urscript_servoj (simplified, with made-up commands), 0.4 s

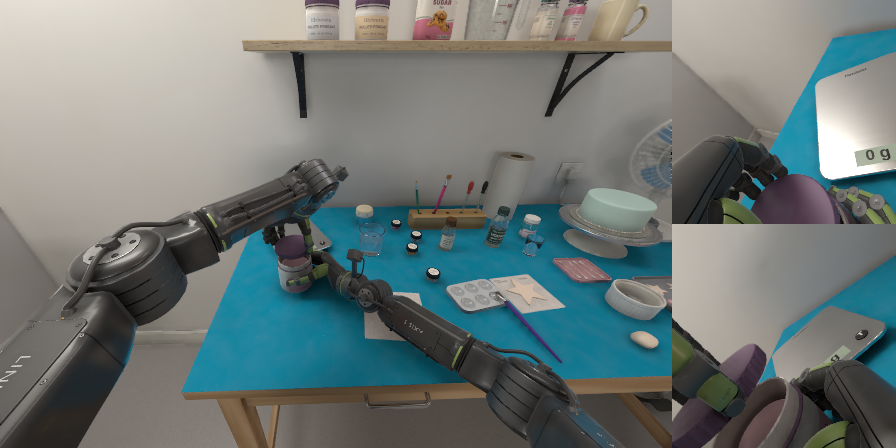R joints 52 17 -61 68 -101 8 -125, 649 64 49, 12 97 -19, 99 -12 1, 89, tips 15 -5 124, 21 97 126, 4 100 125, -12 100 122, -28 100 105. L joints 94 2 -86 53 53 -97 98, 651 62 129, 6 -5 -100, -64 -77 0, 82, tips 15 1 124, 21 -95 125, 4 -97 125, -13 -91 121, -28 -92 108. Torso joints 373. Camera 114 -6 505, 85 -6 -52, -6 -100 0
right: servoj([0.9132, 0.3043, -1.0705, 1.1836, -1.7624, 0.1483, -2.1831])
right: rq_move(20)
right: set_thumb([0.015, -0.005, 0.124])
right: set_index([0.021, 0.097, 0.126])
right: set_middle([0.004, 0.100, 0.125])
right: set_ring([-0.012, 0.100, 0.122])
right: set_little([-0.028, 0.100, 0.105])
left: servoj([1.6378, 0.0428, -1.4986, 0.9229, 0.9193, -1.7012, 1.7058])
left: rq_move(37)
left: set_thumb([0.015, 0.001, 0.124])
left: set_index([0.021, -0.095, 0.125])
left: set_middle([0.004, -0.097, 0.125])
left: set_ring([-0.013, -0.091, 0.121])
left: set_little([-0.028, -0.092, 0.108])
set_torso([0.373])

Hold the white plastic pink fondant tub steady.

right: rq_move(43)
right: set_thumb([0.015, -0.001, 0.124])
right: set_index([0.021, 0.096, 0.125])
right: set_middle([0.004, 0.091, 0.125])
right: set_ring([-0.012, 0.091, 0.122])
right: set_little([-0.028, 0.097, 0.106])
left: servoj([1.6185, 0.0504, -1.5021, 0.9365, 0.9087, -1.6914, 1.7184])
left: rq_move(77)
left: set_thumb([0.015, -0.009, 0.125])
left: set_index([0.019, -0.089, 0.125])
left: set_middle([0.004, -0.092, 0.125])
left: set_ring([-0.012, -0.089, 0.122])
